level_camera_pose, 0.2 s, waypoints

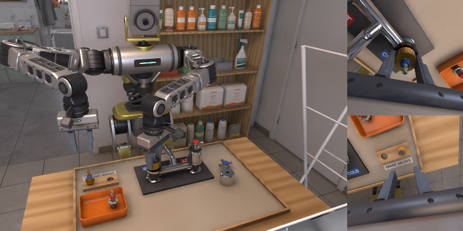R -276 442 654, 0 100 0, -97 0 -26, 36. L -54 511 673, 0 100 0, -53 0 -85, 39. Base. Camera 1437, 1 44 90, 100 -2 0
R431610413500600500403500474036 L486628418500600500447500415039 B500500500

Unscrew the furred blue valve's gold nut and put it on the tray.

L486628418500600500492500400030
